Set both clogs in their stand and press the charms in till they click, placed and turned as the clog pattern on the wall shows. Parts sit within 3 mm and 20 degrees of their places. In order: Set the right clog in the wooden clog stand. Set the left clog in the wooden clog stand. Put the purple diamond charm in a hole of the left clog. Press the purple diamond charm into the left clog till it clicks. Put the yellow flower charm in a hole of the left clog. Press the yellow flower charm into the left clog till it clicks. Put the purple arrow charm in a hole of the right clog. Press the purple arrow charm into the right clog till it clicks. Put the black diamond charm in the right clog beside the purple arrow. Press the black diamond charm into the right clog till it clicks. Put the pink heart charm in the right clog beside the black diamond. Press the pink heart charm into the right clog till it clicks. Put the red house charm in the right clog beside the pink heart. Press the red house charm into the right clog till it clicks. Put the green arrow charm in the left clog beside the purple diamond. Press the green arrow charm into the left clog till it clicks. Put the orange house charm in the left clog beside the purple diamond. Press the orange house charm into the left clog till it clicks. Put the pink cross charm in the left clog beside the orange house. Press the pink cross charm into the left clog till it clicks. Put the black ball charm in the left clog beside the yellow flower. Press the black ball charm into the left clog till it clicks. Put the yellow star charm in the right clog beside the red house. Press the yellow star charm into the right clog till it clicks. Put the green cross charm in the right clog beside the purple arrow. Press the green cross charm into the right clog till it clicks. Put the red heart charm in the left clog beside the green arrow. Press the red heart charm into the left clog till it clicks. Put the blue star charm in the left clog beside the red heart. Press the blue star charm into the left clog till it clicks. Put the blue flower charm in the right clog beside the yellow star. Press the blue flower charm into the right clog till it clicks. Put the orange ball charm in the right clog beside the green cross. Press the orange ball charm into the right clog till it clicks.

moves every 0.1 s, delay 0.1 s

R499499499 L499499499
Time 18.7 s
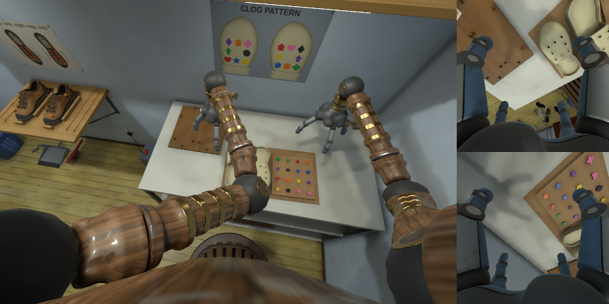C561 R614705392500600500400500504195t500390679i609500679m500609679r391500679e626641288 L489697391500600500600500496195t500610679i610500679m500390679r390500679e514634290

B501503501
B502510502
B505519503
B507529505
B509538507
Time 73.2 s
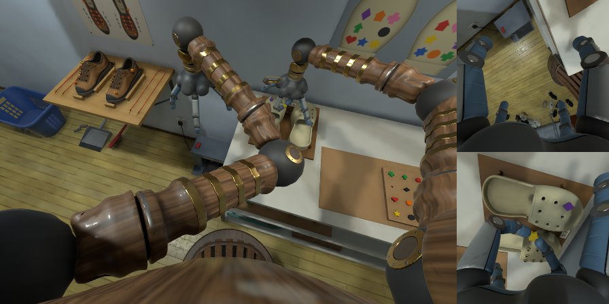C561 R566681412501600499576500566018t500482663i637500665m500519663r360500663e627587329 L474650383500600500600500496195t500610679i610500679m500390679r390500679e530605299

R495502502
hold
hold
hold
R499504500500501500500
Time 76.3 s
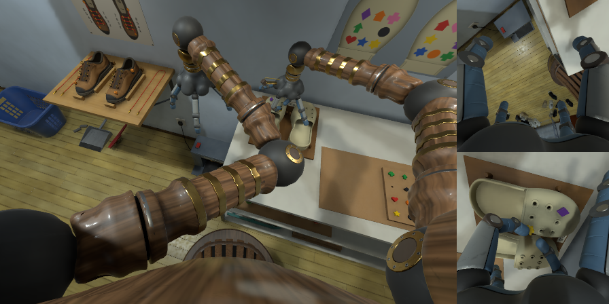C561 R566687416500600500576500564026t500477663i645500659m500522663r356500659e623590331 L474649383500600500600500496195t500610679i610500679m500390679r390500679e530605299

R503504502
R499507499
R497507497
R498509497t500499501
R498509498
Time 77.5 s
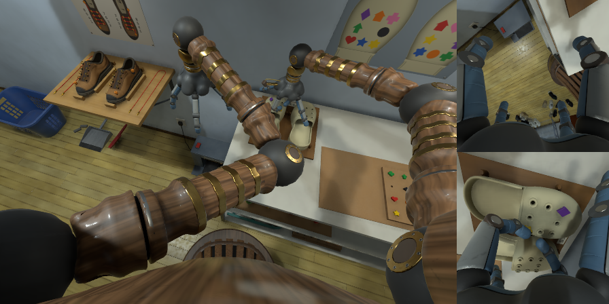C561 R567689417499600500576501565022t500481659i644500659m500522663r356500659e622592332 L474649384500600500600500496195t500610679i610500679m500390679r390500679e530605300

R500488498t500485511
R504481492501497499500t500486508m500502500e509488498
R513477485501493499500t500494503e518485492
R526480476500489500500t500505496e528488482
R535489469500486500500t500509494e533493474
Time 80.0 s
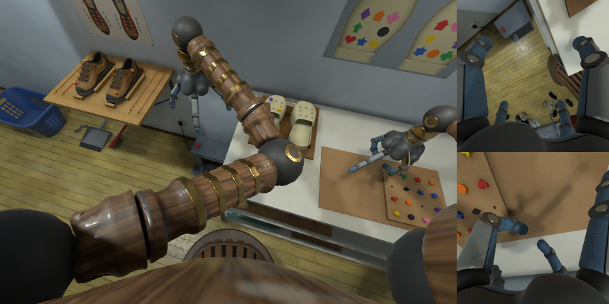C561 R660689341500600500466500594033t500474663i644500659m500526663r356500659e672574248 L474649384500600500600500496195t500610679i610500679m500390679r390500679e529605300

R540507466500486500500
R540507467500485499500
R539508467500485499500
R539507467500485499500e498502480
R540507466500485499500e498500482
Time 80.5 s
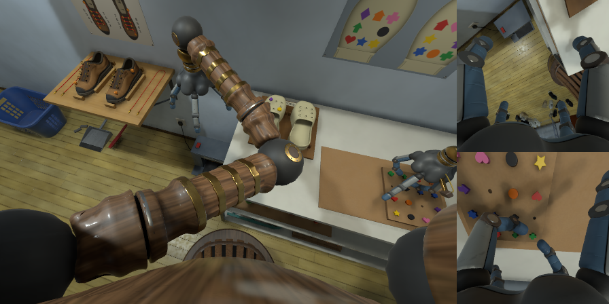C561 R682694323500600500441500580033t500474663i644500659m500526663r356500659e671573232 L474649384500600500600500496195t500610679i610500679m500390679r390500679e529605300

R540507466500486499500e498503485
R539507466500486500500e497505484
R539507467500485500500
R538508468500485499500
R534509471500486499500
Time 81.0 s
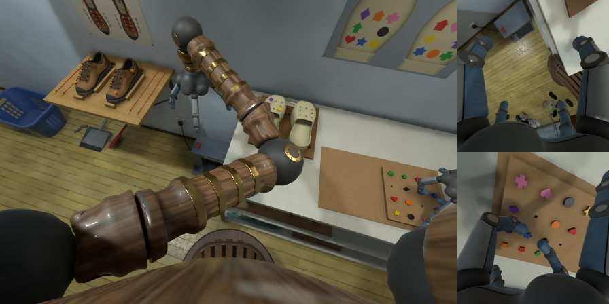C561 R705699305499600500420499560033t500474663i644500659m500526663r356500659e670574222 L473649384500600500600500496195t500610679i610500679m500390679r390500679e529605301

R524510479500488499500
R514510488500491499500
R505506495500495499500e501504507
R500501498e501500505
hold
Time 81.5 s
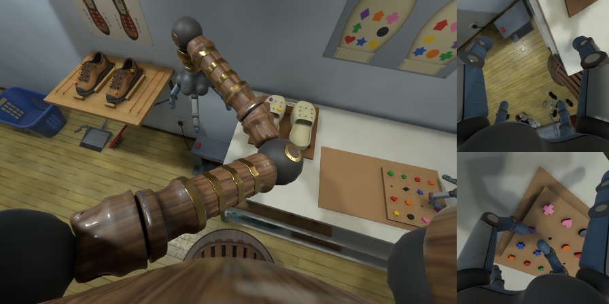C561 R714704297499600500411499546033t500474663i644500659m500526663r356500659e668579219 L473650384500600500600500496195t500610679i610500679m500390679r390500679e529605301

hold
hold
R499499499
R499502499
R499507499500499500500
R498510499
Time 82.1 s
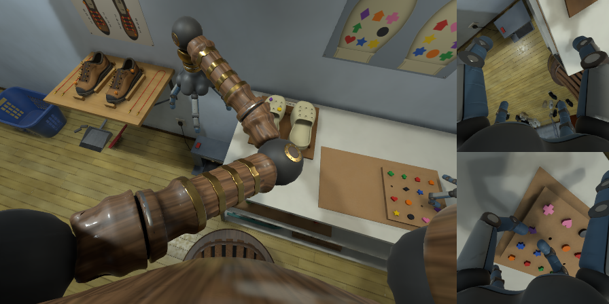C561 R714704297500600500411500546033t500474663i644500659m500526663r356500659e669579219 L473649384500600500600500496195t500610679i610500679m500390679r390500679e529605301

R499511498
R499509498
R499506499500499499500
R499503499
R499500499
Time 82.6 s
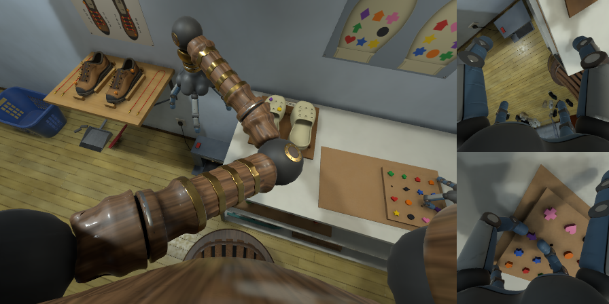C561 R714710297500600500411500545033t500474663i644500659m500526663r356500659e668583221 L473649384500600500600500496195t500610679i610500679m500390679r390500679e529605301

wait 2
Rt500503500m500498500
Rt500505500m500495500
Rt500505500
Rt500505500m500495500
Rt500505500m500495500
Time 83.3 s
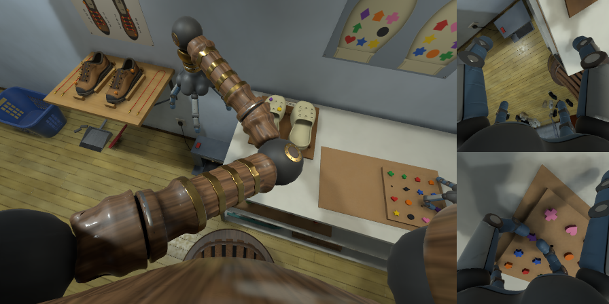C561 R714710297500600500410500544025t500478663i644500659m500522663r356500659e668583221 L473649384500600500600500496195t500610679i610500679m500390679r390500679e529605301

Rt500505500m500495500
Rt500501499i501500499m500498499r499500499
Ri499500501r501500500
R498499500i498500502m500498497r502500501
R499495500i498500502r501500501
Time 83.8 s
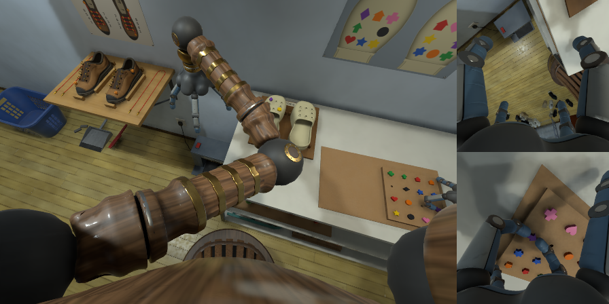C561 R714710297500600500410500544020t500481663i643500660m500520663r359500662e668583221 L473650384500600500600500496195t500610679i610500679m500390679r390500679e529605301

R499490499
R499487499
R497485501500501500500i499500501m500499500r499500499
R490480508500504501500e503488505
R482475516500508501500
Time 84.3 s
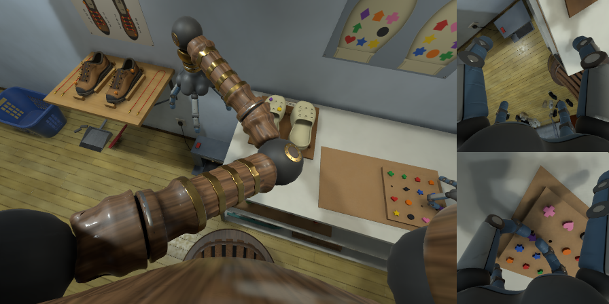C561 R714705297501600500411501545020t500480663i641500662m500520662r359500662e668580219 L473649384500600500600500496195t500610679i610500679m500390679r390500679e529605301

R473477526500511500500m500498499r501500501
R465482533500513500500
R462486536500514500500e505493524
R462489536500515500500r500500499
R462490536500515501500
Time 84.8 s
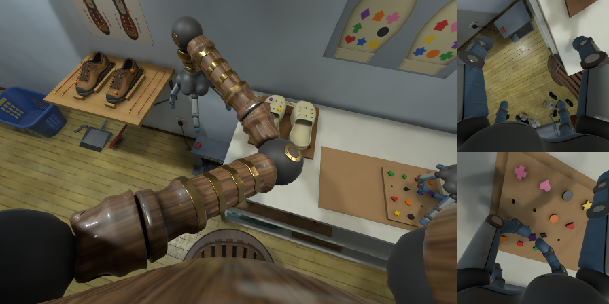C561 R699695312501600500422500563020t500480663i641500662m500520663r360500663e671572225 L473649384500600500600500496195t500610679i610500679m500390679r390500679e529605301

R462490536500515501500
R462490536500514501500e502501530
R462490536500514500500e501501531
R462490536501515500500e500502532
R461491536501515501500e499503535
